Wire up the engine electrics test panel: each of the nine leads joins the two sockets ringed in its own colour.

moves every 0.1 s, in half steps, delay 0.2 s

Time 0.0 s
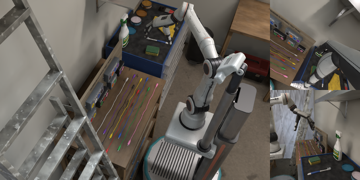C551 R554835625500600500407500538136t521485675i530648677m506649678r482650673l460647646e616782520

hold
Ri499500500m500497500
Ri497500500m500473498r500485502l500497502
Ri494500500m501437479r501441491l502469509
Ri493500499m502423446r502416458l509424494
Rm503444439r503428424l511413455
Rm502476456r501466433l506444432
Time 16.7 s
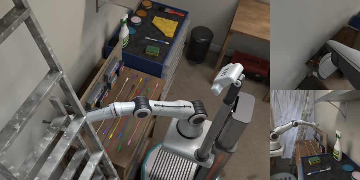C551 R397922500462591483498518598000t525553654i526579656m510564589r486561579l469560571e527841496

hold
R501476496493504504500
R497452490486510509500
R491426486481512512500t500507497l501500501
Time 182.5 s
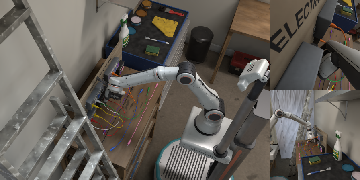C551 R474912555461590482539534586000t523554654i526582657m509564590r486561580l468560572e585801524

R545476490i499503500m500499508r500498504l500498504
R560478477502496499500t501495500i499502500m500500508r500497510l501497508
R567486465503490497500m500500508l501500505
R566498444508480498500t501498500i500501500m500499507r500500505l501500503
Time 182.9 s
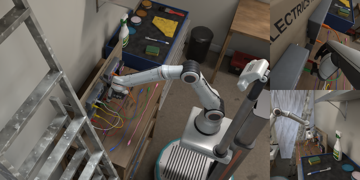C551 R482908554460590482538534586006t523548654i525587657m509563596r486559583l468557576e593795523

R561510427512468498500t501498501i500501500m500498506r500500503l501500502
R556520416514462498500i500501500m500500503r500500503l500500502
R552522413514460498500t500498500i500502500m500500502l500500502
R552522411515460500500r500499502l500500502
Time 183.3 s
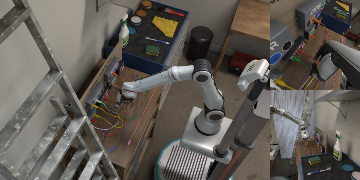C551 R495908540465592481522528594008t524545655i525588657m509561604r486558591l469556581e605788517

R552522413515460502500t500498500
R552522413513458502500
R551522413512458505500t500498500i499501500l501499501
R549522416512460505500
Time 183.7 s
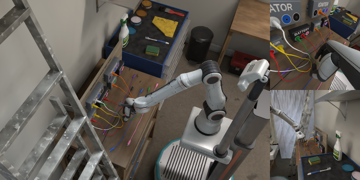C551 R506914521470594483493515599011t524544655i525590657m509562605r486557593l469556583e614786513

R550522418510460505500t500498500i500502500l501499501
R543518428508464506500t500499500
R538516440506470506500
R526512456504478505500
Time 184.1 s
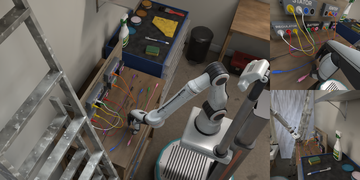C551 R517919503471594484463505593014t524542655i525591657m509562605r486557594l470555584e620784510

R516508472503486501500
R509504487
hold
R501498504498500501500
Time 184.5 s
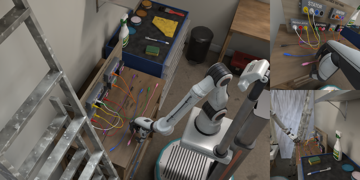C551 R522921494470594484450499587014t524541655i525592657m509562605r486557594l470555584e621784508

R501498504
hold
R498502501
R483512493
